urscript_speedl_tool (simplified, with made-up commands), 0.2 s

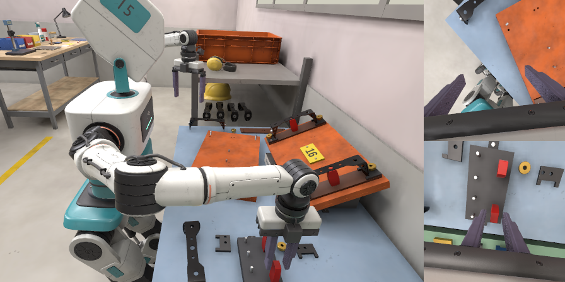R 184 558 413, 0 100 0, 100 0 5, 35. L -93 388 1152, 0 100 0, 88 0 -47, 128. Base. Camera 1497, 2 47 88, 100 -4 0

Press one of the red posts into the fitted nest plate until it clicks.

right: speedl(in_tool([0.001, 0.000, 0.076, 0.00, 0.00, 0.00]), a=5)
right: rq_move(186)
left: speedl(in_tool([0.000, 0.000, 0.000, 0.00, 0.00, 0.00]), a=5)
left: rq_move(0)
set_base([0.000, 0.000, 0.00])
